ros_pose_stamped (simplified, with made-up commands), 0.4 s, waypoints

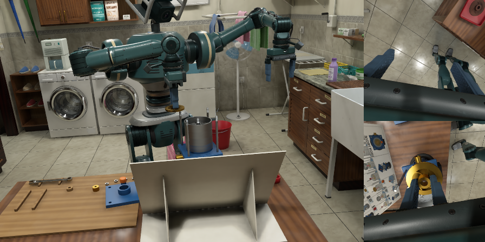R 436 -96 1145, 0 0 -100, -98 20 0, 23. L 395 406 1168, 0 0 -100, 0 -100 0, 110. Base. Camera 1474 -508 1463, -87 37 -33, 41 91 -6
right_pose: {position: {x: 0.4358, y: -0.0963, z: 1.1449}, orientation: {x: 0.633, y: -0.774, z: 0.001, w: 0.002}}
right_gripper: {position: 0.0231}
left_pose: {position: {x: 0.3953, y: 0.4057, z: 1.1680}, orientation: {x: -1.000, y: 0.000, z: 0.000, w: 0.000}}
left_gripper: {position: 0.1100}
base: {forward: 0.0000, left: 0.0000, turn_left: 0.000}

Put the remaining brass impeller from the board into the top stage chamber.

right_pose: {position: {x: 0.4737, y: -0.0291, z: 1.1332}, orientation: {x: 0.633, y: -0.774, z: 0.000, w: -0.002}}
right_gripper: {position: 0.0000}
left_pose: {position: {x: 0.3950, y: 0.4055, z: 1.1682}, orientation: {x: -1.000, y: 0.000, z: 0.000, w: -0.001}}
base: {forward: 0.0002, left: 0.0001, turn_left: 0.000}
